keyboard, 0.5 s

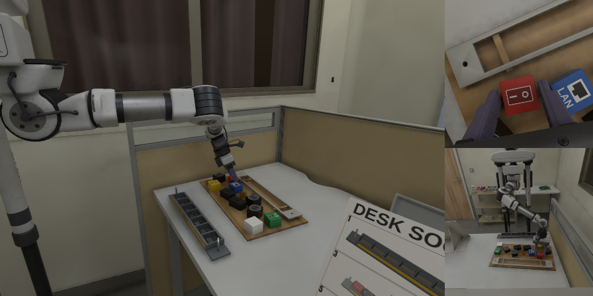R 45 434 982, 36 93 8, 23 0 -97, 48. Base. Camera 480, 0 29 96, 100 1 0

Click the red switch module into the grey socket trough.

> f1 x17
